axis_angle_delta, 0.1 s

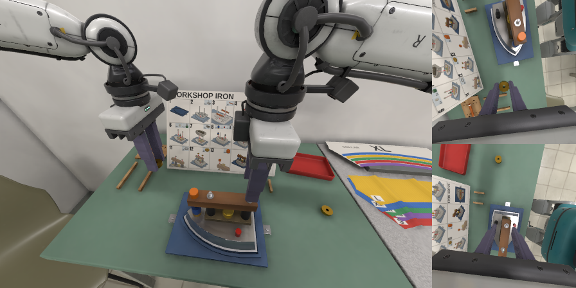R 342 -40 189, 0 -1 -100, -100 -1 0, 43. L 400 200 168, -1 0 -100, -100 6 1, 27. Base. Camera 155 11 443, 77 9 -63, 12 -99 0

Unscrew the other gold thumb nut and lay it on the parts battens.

right position: -0.6 4.2 -0.4; rotation: 0.99 -0.10 0.01 0.4
left position: 1.1 2.5 -2.9; rotation: 0.02 -0.03 -1.00 9.5; gripper: 0.0
